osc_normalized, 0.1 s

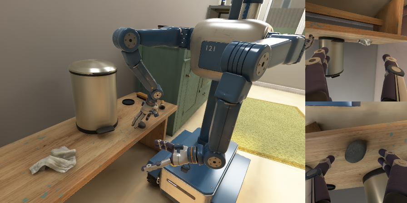R 246 -347 34, 8 -34 -94, 100 6 7, 108, tips 0 -63 146, 12 62 147, -12 63 147. L 494 -64 108, 32 -88 -34, 94 34 0, 126, tips 0 75 145, 12 -74 147, -12 -74 147. Camera 909 231 567, -73 -55 -41, -63 77 7

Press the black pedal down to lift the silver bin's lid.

[0.033, -0.010, 0.086, 0.000, -0.001, -0.028, -0.73, 0.000, 0.000, 0.000, 0.000, 0.000, 0.000, 0.000, 0.000, 0.000, 0.000, 0.000, 0.000, 0.000, 0.000, 0.000, -1.00, 0.000, 0.000, 0.000, 0.000, 0.000, 0.000, 0.000, 0.000, 0.000]
